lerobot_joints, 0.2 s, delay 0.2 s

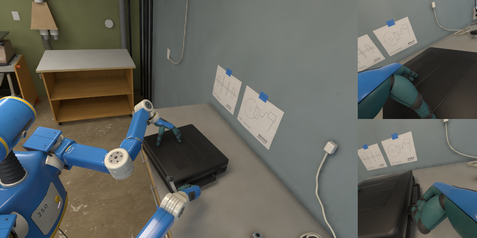R joints 82 39 -66 79 -89 37 -115, 664 101 56, -18 78 -60, 98 17 -6, 0, tips 21 44 80, 17 48 125, 6 44 75. L joints 104 -6 96 109 -55 -100 -53, 580 354 99, 16 -30 -94, -96 -27 -8, 96, tips 15 11 122, 21 -106 124, 3 -106 125. Torso joints 735. Base. Camera 553 -528 829, 6 83 -55, 100 -2 8
{"right_j1.pos": 82.2, "right_j2.pos": 38.8, "right_j3.pos": -66.0, "right_j4.pos": 79.0, "right_j5.pos": -88.8, "right_j6.pos": 36.9, "right_j7.pos": -115.0, "right_grip.pos": 0, "right_thumb_x.pos": 21.2, "right_thumb_y.pos": 44.2, "right_thumb_z.pos": 80.4, "right_index_x.pos": 17.1, "right_index_y.pos": 48.3, "right_index_z.pos": 124.7, "right_middle_x.pos": 6.2, "right_middle_y.pos": 43.7, "right_middle_z.pos": 74.7, "left_j1.pos": 104.0, "left_j2.pos": -6.4, "left_j3.pos": 95.5, "left_j4.pos": 108.7, "left_j5.pos": -54.7, "left_j6.pos": -99.5, "left_j7.pos": -52.7, "left_grip.pos": 100, "left_thumb_x.pos": 15.4, "left_thumb_y.pos": 10.8, "left_thumb_z.pos": 122.1, "left_index_x.pos": 21.2, "left_index_y.pos": -105.6, "left_index_z.pos": 124.3, "left_middle_x.pos": 3.3, "left_middle_y.pos": -105.6, "left_middle_z.pos": 125.3, "t1.pos": 735.1, "forward.pos": 0.0, "left.pos": 0.0, "turn_left.pos": 0.0}

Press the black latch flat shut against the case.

{"right_j1.pos": 83.1, "right_j2.pos": 38.0, "right_j3.pos": -66.7, "right_j4.pos": 80.2, "right_j5.pos": -90.6, "right_j6.pos": 36.5, "right_j7.pos": -111.9, "right_grip.pos": 0, "right_thumb_x.pos": 21.9, "right_thumb_y.pos": 44.8, "right_thumb_z.pos": 80.9, "right_index_x.pos": 16.8, "right_index_y.pos": 47.4, "right_index_z.pos": 124.2, "right_middle_x.pos": 6.1, "right_middle_y.pos": 43.7, "right_middle_z.pos": 74.6, "left_j1.pos": 102.5, "left_j2.pos": -5.4, "left_j3.pos": 97.3, "left_j4.pos": 107.3, "left_j5.pos": -53.9, "left_j6.pos": -99.1, "left_j7.pos": -52.7, "left_grip.pos": 94, "left_thumb_x.pos": 14.1, "left_thumb_y.pos": 6.9, "left_thumb_z.pos": 123.0, "left_index_x.pos": 21.2, "left_index_y.pos": -105.6, "left_index_z.pos": 124.3, "left_middle_x.pos": 0.7, "left_middle_y.pos": -107.5, "left_middle_z.pos": 126.4, "t1.pos": 733.9, "forward.pos": 0.1, "left.pos": 0.1, "turn_left.pos": 0.0}
